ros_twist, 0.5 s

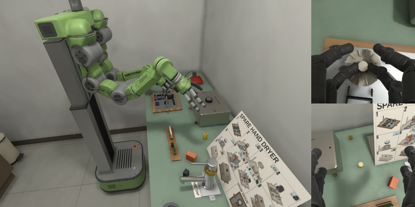R 621 -373 317, 69 -15 -71, -21 -98 0, 126, tips 18 -74 147, 18 74 147, -18 74 147, -18 -74 147. L 540 127 97, 64 6 -76, 9 -100 0, 30, tips 19 23 147, 18 -23 146, -18 -14 147, -18 14 147. Base. Camera 379 -1069 807, 2 82 -58, 99 -8 -8

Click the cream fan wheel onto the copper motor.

right_twist: {linear: {x: 0.000, y: 0.000, z: 0.000}, angular: {x: 0.00, y: 0.00, z: 0.00}}
right_gripper: {position: 0.126}
right_thumb: {thumb_x: 0.000, thumb_y: 0.000, thumb_z: 0.000}
right_index: {index_x: 0.000, index_y: 0.000, index_z: 0.000}
right_middle: {middle_x: 0.000, middle_y: 0.000, middle_z: 0.000}
right_ring: {ring_x: 0.000, ring_y: 0.000, ring_z: 0.000}
left_twist: {linear: {x: -0.002, y: 0.000, z: -0.007}, angular: {x: 0.00, y: 0.00, z: 0.00}}
left_gripper: {position: 0.029}
left_thumb: {thumb_x: 0.000, thumb_y: 0.000, thumb_z: 0.000}
left_index: {index_x: 0.000, index_y: 0.000, index_z: 0.000}
left_middle: {middle_x: 0.000, middle_y: 0.000, middle_z: 0.000}
left_ring: {ring_x: 0.000, ring_y: 0.000, ring_z: 0.000}
cmd_vel: {linear: {x: 0.000, y: 0.000}, angular: {z: 0.000}}
